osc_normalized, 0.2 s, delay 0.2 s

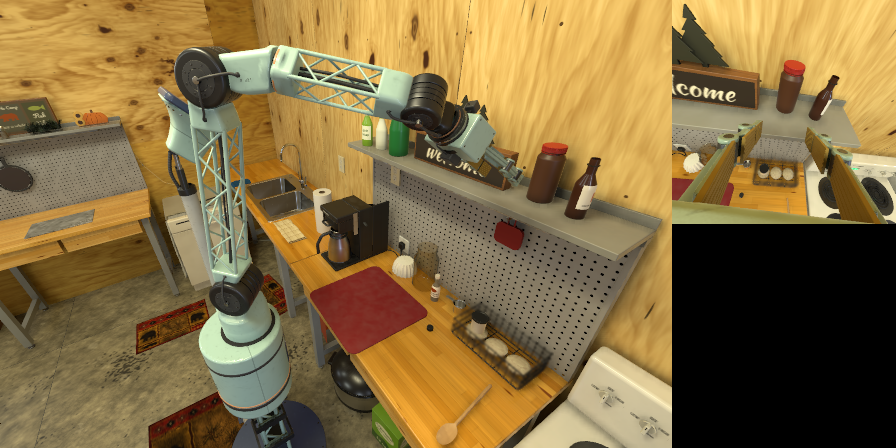R 717 -398 1707, 78 -9 -62, -6 -100 6, 86. Base. Camera -36 -866 2033, 40 76 -51, 87 -50 -6

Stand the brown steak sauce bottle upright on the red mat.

[0.144, -0.245, -0.048, 0.011, -0.011, -0.039, 0.03, 0.000, 0.000, 0.000]
